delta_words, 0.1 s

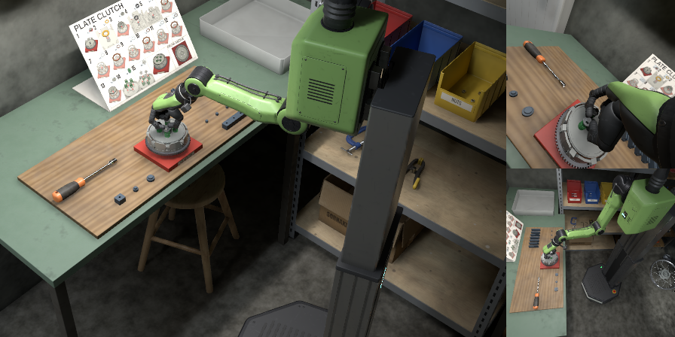R -207 1350 1589, -1 100 0, -92 -1 39, 0, tips 11 36 107, 26 52 108, 6 45 70, -10 41 62. Base. Camera 2317, 3 69 73, 100 -4 0

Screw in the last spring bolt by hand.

R down 1 tipaway 0t507506497i496493496m500500499r500500499 B500500500
